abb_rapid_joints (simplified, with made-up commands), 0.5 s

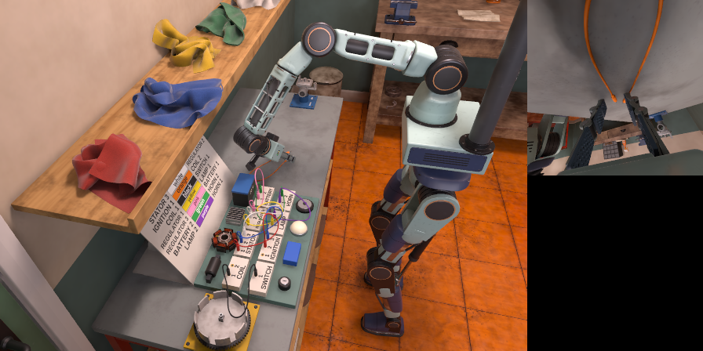R joints -5 72 22 79 -54 80 -13, 481 1 827, -28 -66 -70, 92 -39 0, 42. Torso joints 434. Base. Camera 244 1104 1721, 21 -72 -66, -97 -25 -3
MoveAbsJ [-4.9,72.4,22.3,78.9,-54.3,80.1,-13.4], v10, fine, tool0;
g_MoveTo 41.8;
Set_torso [434.5];
Set_base [0.0,0.0,0.0];

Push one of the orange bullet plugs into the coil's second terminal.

MoveAbsJ [-5.0,72.1,22.3,79.2,-54.5,80.0,-13.6], v10, fine, tool0;
g_MoveTo 17.8;
